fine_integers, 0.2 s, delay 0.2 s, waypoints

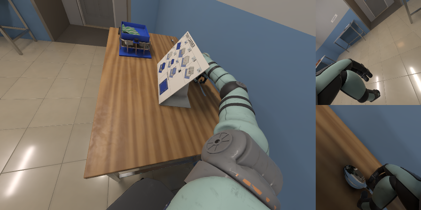R 416 -759 9, 3 6 -100, -49 -87 -7, 13, tips 15 21 91, 15 57 92, 5 37 62. L 456 431 107, 0 0 -100, -100 -4 0, 32, tips 12 -17 105, 18 -62 105, 4 -62 106. Base. Head -42 38. Camera 205 -59 445, 38 -53 -76, -64 -74 19
41618,-75920,902,-29755,7813,-221,1311,1452,2126,9095,1452,5739,9159,535,3653,6236,45601,43139,10719,22674,-21715,66,3177,1243,-1743,10460,1798,-6161,10535,370,-6199,10568,0,0,0,-7341,6636

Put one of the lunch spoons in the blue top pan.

41632,-75947,923,-29754,7811,-216,434,1452,2621,9095,1557,4925,9169,531,3727,6241,45537,43128,10714,22657,-21692,50,3257,1234,-1677,10484,1802,-6152,10536,371,-6193,10572,-5,-13,1,-7339,6636
